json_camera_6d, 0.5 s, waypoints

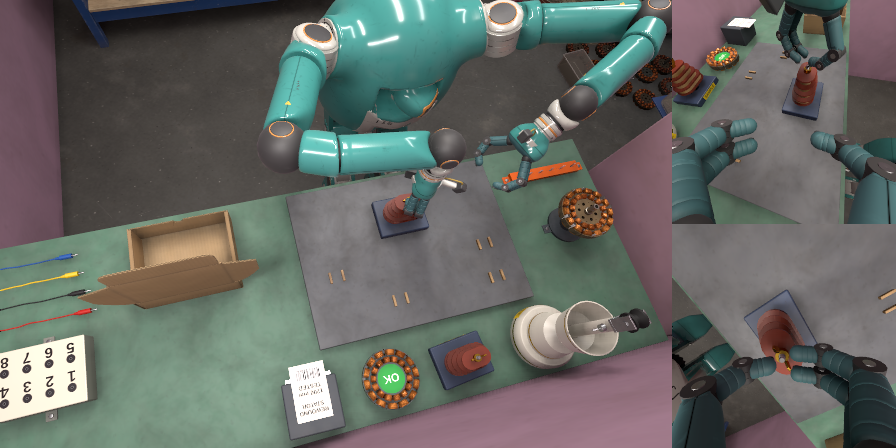R 182 -59 1010, -9 34 94, -25 90 -35, 13, tips 0 -16 129, 12 14 130, -12 14 130. L 352 -114 1002, -68 60 42, -48 -80 36, 53, tips 0 36 134, 12 -35 135, -12 -35 135. Base. Camera 1062, 8 -34 -94
{"right": {"position": [0.182, -0.059, 1.010], "rotation": [0.964, 0.264, -0.005, -0.249, 0.902, -0.352], "gripper": 0.013, "thumb": [0.000, -0.016, 0.129], "index": [0.012, 0.014, 0.130], "middle": [-0.012, 0.014, 0.130]}, "left": {"position": [0.352, -0.114, 1.002], "rotation": [-0.550, -0.039, -0.834, -0.485, -0.798, 0.357], "gripper": 0.053, "thumb": [0.000, 0.036, 0.134], "index": [0.012, -0.035, 0.135], "middle": [-0.012, -0.035, 0.135]}, "base": [0.000, 0.000, 0.000]}

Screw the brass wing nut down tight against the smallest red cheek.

{"right": {"position": [0.183, -0.058, 1.016], "rotation": [0.990, 0.134, 0.042, -0.112, 0.932, -0.346], "gripper": 0.014, "thumb": [0.000, -0.016, 0.129], "index": [0.012, 0.015, 0.131], "middle": [-0.012, 0.015, 0.131]}, "left": {"position": [0.351, -0.114, 1.002], "rotation": [-0.550, -0.039, -0.834, -0.485, -0.798, 0.357], "gripper": 0.054, "thumb": [0.000, 0.036, 0.134], "index": [0.012, -0.035, 0.135], "middle": [-0.012, -0.035, 0.135]}, "base": [0.000, 0.000, 0.000]}
